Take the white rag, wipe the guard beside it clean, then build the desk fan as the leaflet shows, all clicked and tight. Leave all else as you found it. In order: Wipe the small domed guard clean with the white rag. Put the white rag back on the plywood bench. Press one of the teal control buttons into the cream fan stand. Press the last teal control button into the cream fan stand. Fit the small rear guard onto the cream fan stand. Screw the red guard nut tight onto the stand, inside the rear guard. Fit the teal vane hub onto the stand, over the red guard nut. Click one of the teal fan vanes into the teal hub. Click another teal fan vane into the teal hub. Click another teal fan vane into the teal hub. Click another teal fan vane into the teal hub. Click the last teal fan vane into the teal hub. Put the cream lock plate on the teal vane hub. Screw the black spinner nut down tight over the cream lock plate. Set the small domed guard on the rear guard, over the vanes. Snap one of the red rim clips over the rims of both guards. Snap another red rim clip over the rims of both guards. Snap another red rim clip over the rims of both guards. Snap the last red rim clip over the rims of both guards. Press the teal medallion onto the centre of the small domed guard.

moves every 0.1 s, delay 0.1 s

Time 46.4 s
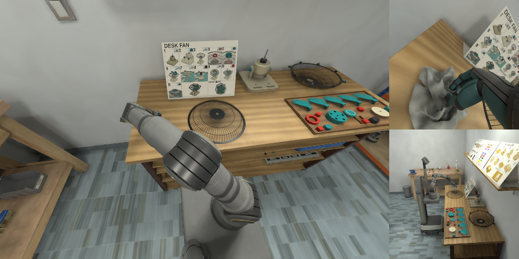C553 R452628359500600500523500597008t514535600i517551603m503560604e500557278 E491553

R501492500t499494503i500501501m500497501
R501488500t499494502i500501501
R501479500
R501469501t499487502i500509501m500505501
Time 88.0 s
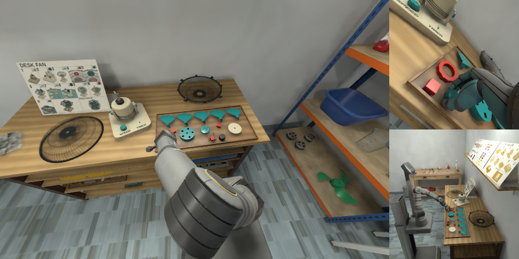C553 R468647342500600500488500599023t513521605i518554605m503558606e504555259 E491553

hold
Rm501493498
hold
hold
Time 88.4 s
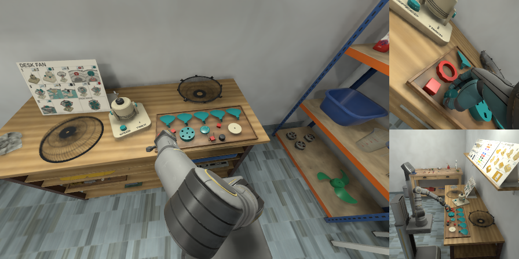C553 R468647342500600500488500599022t513521604i518553605m504558606e504555259 E491553

R488486510500498500500
R474473519500495500500
R460470529500493500500
R454477533500492500500
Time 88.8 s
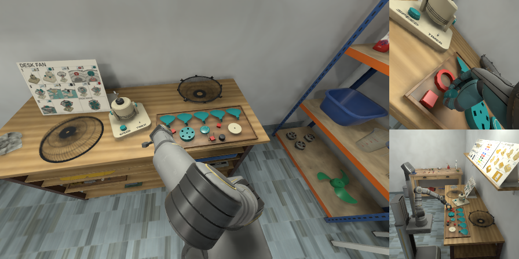C553 R463641346500600500485500599022t513521604i518553605m504558606e504554261 E491553

R451484536500492500500t500513497i499493499
R450487537500491501500t501515496i499492498m500492497
R450489537500491501500t501516495i499491497
R450490536500491501500
